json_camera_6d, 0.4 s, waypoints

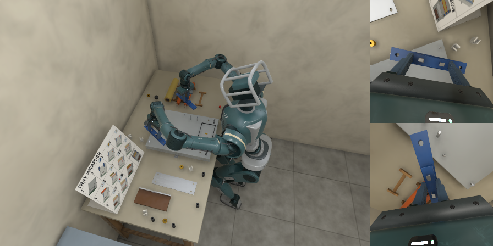R 8 -176 1653, 4 63 78, -79 50 -36, 23. L -195 59 1475, -15 74 65, -67 -56 48, 87. Base. Camera 1334, -5 -62 -78
{"right": {"position": [0.008, -0.176, 1.653], "rotation": [0.618, 0.595, -0.514, -0.785, 0.501, -0.364], "gripper": 0.023}, "left": {"position": [-0.195, 0.059, 1.475], "rotation": [-0.722, 0.366, -0.587, -0.674, -0.561, 0.481], "gripper": 0.087}, "base": [0.000, 0.000, 0.000]}

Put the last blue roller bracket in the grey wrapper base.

{"right": {"position": [0.009, -0.177, 1.652], "rotation": [0.618, 0.596, -0.512, -0.785, 0.500, -0.365], "gripper": 0.014}, "left": {"position": [-0.194, 0.058, 1.475], "rotation": [-0.722, 0.364, -0.588, -0.674, -0.561, 0.481], "gripper": 0.078}, "base": [0.009, 0.024, 0.142]}
